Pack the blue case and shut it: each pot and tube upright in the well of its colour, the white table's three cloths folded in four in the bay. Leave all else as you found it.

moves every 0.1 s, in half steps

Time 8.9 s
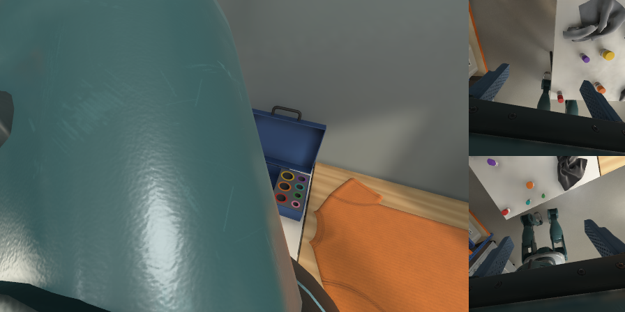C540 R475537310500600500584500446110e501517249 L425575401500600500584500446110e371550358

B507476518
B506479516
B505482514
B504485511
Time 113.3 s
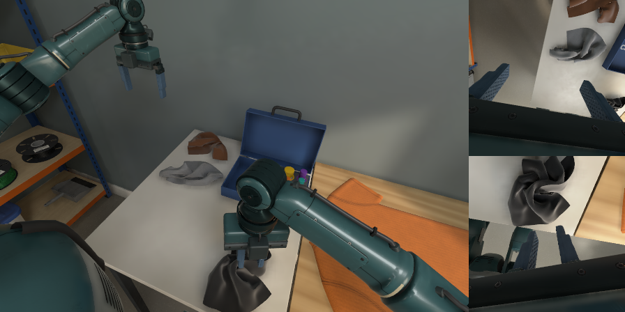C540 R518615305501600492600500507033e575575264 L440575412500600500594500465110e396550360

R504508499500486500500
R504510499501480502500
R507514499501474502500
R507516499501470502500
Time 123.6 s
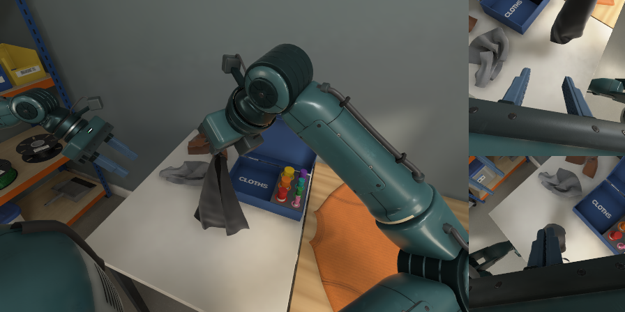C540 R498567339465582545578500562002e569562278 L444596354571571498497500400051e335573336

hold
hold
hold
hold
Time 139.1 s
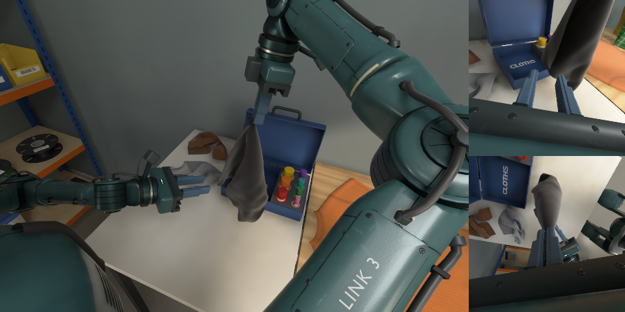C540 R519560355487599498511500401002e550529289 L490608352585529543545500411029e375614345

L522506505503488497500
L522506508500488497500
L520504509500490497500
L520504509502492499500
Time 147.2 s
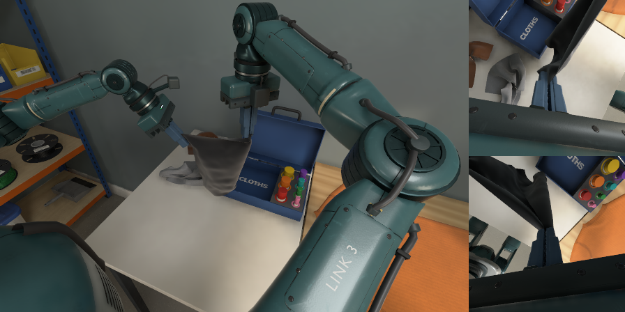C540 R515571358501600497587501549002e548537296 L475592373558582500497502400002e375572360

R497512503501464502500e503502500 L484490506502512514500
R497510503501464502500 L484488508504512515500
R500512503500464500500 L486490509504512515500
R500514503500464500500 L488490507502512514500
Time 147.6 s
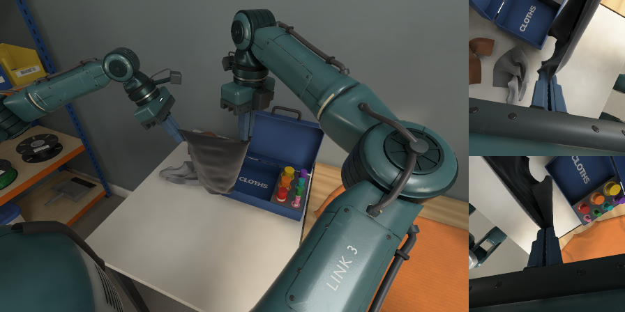C540 R514574358501600498570501571002e549538297 L472589375549587497487504401002e377568361

R497512503500464500500 L485490507502510514500
R497512503500464500500 L484488508502510514500
R497512503500464500500 L485490507502512514500
R500512503500464500500 L485490507502512514500
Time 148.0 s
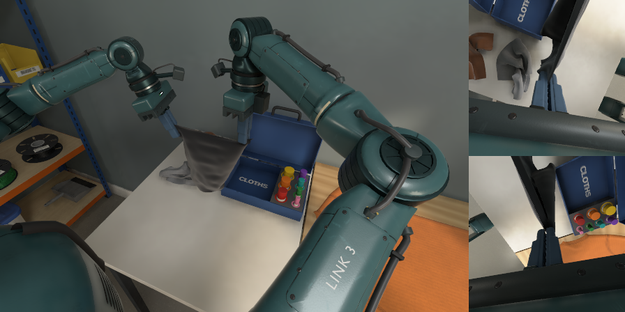C540 R513576359501600499549501587002e549541298 L469587376539592494479503402002e381564361

R500512503500462500500 L485488507502510514500
R498514501500462500500e503506500 L484488508503510513500
R498514501500464500500e503504500 L482488510503512513500
R500512503500466500500e503506500 L482488510502512514500
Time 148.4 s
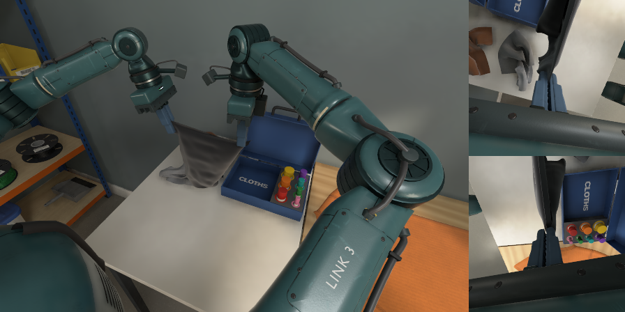C540 R512579360500600500522500597002e550543298 L466585378529596493470502405002e384560361

R503512503500468500500e503508500 L485488510502510514500
R504510502500472500500 L486492509502508512500
R504508499499480498500 L489492506501506507500
R504506499499488498500 L491494505501502504500
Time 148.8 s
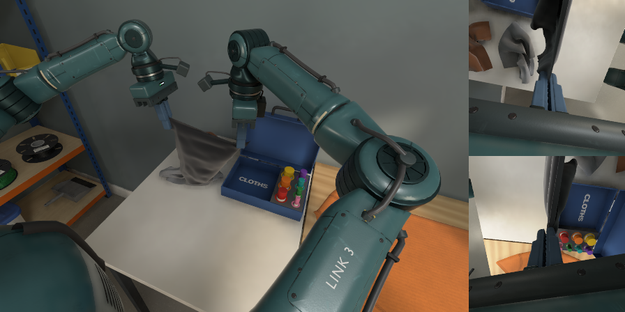C540 R512581360499600500501500600002e550544299 L464583379520598492463500407002e388558361

hold
hold
hold
hold
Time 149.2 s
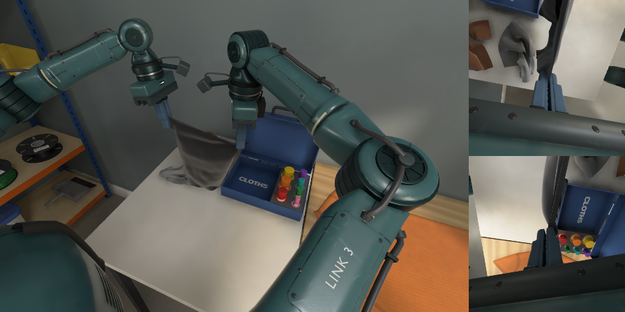C540 R512581360499600500499500600002e550545299 L464582379519598492463500407002e388557361

L495500504500500500500
hold
hold
hold
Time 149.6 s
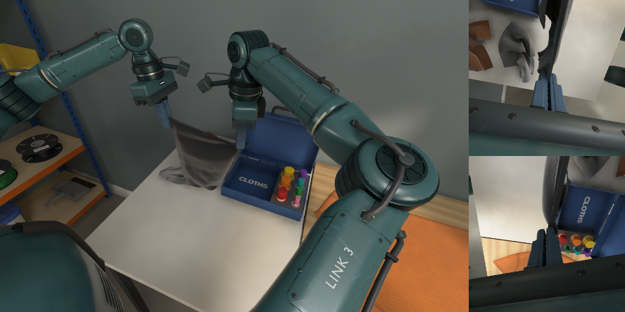C540 R512581360499600500499500600002e550545299 L464583379519598492463500407002e388557361

hold
hold
hold
hold
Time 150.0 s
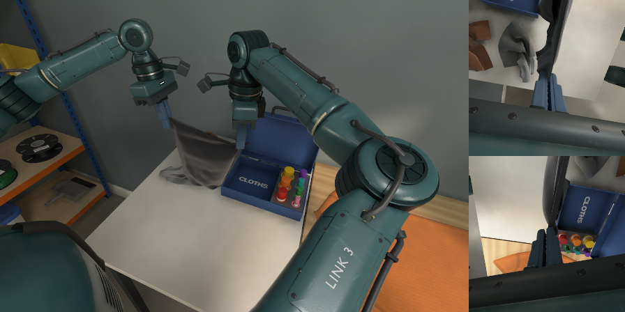C540 R512581360499600500499500600002e550545299 L464583379519598492463500407002e388557361

hold
hold
hold
hold
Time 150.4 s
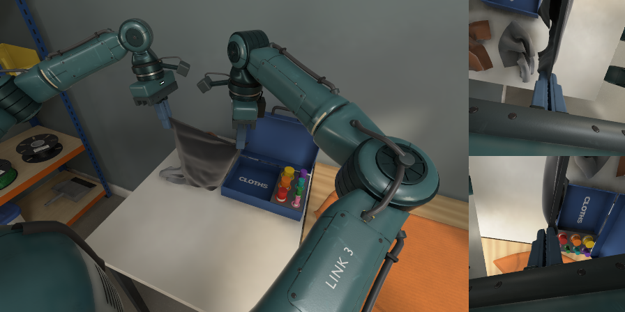C540 R512581360499600500499500600002e550545299 L464583379519598492463500407002e388557361

hold
hold
hold
hold
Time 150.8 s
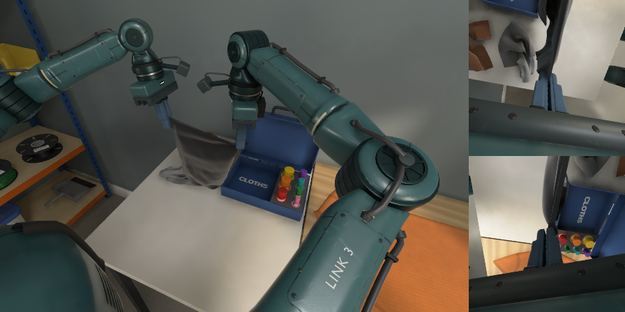C540 R512581360499600500499500600002e550545299 L464583379519598492463500407002e388557361

hold
hold
hold
hold
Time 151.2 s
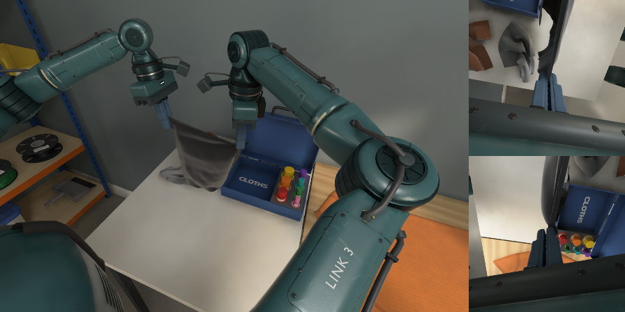C540 R512581360499600500499500600002e550545299 L464583379519598492463500407002e388557361

hold
hold
hold
hold
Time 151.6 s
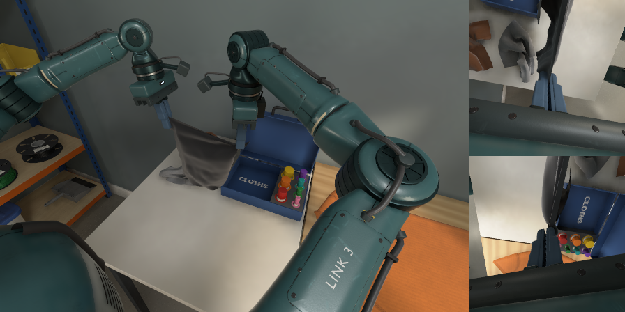C540 R512581360499600500499500600002e550545299 L464583379519598492463500407002e388557361

R506502498502502496500
R507502499505500493500
R507504499512498490500 L494500502
R507506499517498486500 L495502504
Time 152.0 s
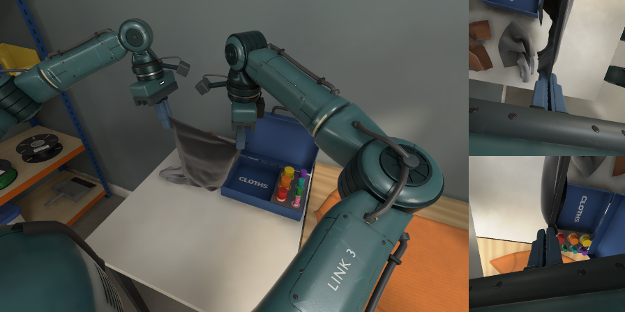C540 R512582360502600505497495600002e551544298 L464583379519598492463500407002e388557361

R510506499520496483500 L495504504
R510506499524494482500 L497504503
R508506501526494484500 L497504503
R507506502524496482500
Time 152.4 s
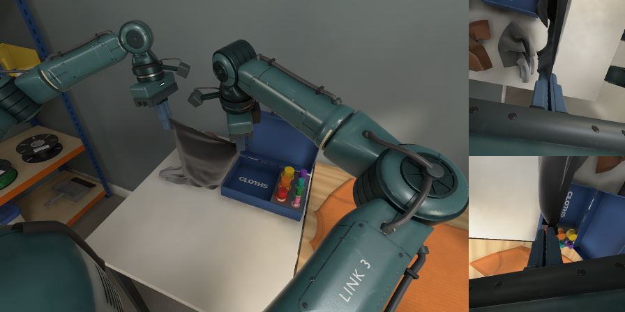C540 R512582361510597521491480598002e555544294 L464583379519598492463500407002e388558361

R507504502526496481500 L498504504
R506504501527496483500e513494481 L498504504
R506504501526496484500 L500504503
R506504501526494484500 L498504501
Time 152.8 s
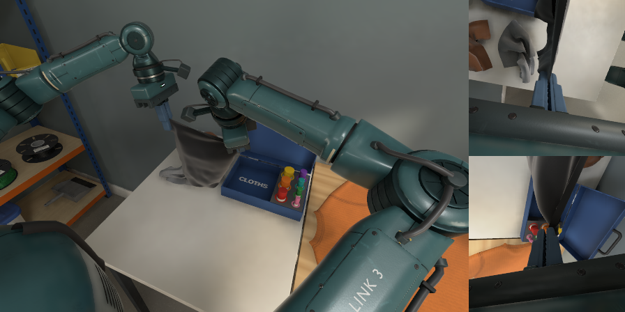C540 R512583361521588542482462591002e557543290 L464584380519598492463500407002e388558361

R506504501527494483500 L497504503
R506504501527496483500 L498504504
R504502502526496484500 L500504503
R504502502526494484500 L500504503
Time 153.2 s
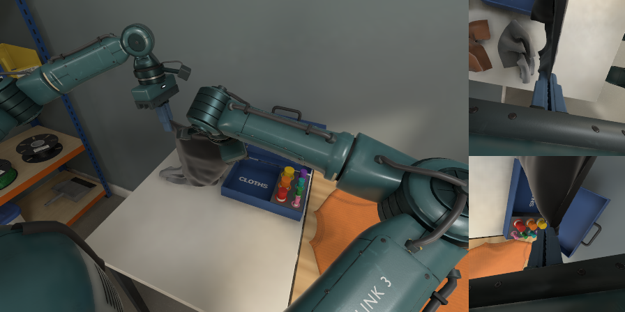C540 R512584361528577557473449582002e559544288 L464585380519598492463500407002e388559361

R504502499527494483500e505498491 L500504503
R502502499527496483500 L498504501
R502500499526496484500 L500504500
R500502500526494484500 L500504503
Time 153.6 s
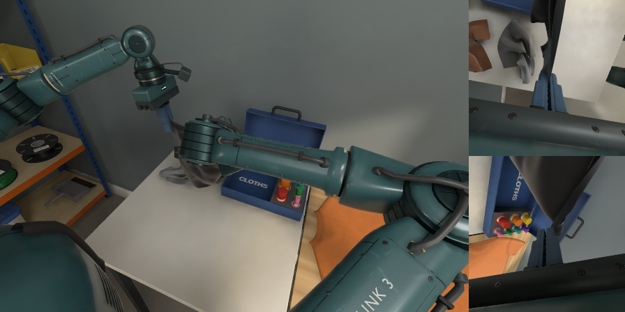C540 R512584362533559574461437568002e560544287 L464586380519598492463500407002e388559362

R500500500525494487500 L501504502
R500500500522496489500 L501504502
R502500499514496491500
R500500500508498494500 L500502500
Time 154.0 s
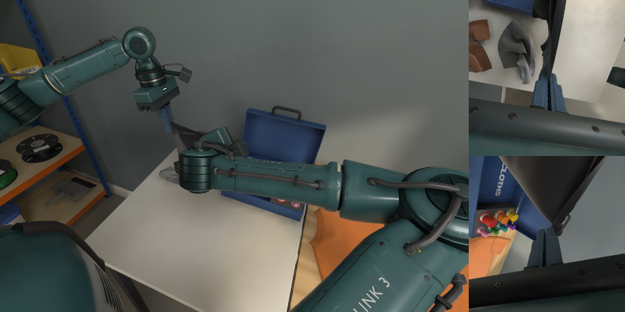C540 R512584361534544583453432556002e561546287 L465587380519598492463500407002e388559362

R500500500
hold
hold
hold
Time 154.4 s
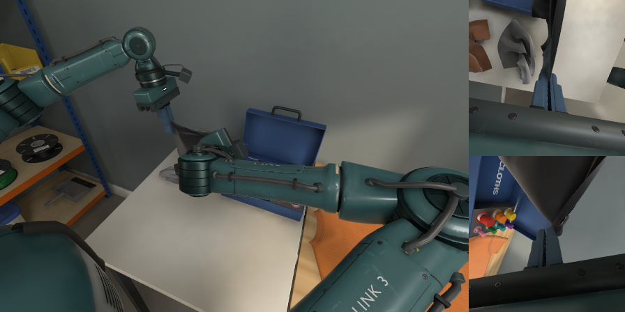C540 R512584361535542584452432555002e561546287 L465587380519598492463500407002e388560362

hold
hold
hold
hold
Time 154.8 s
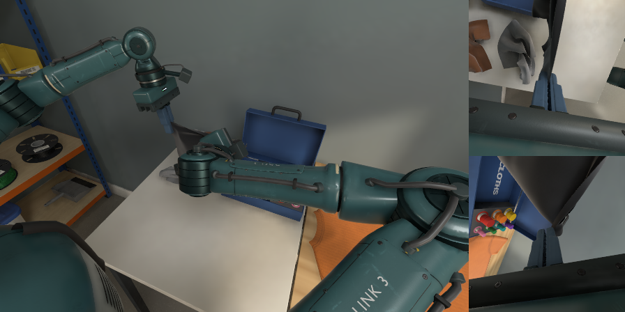C540 R512584361535542584452432555002e561546287 L465587380519598492463500407002e388560362

R500506500 L500504500
R501512502498500504500 L501512502
R501524504495500507500 L501522504
R499534506494502508500 L503532503
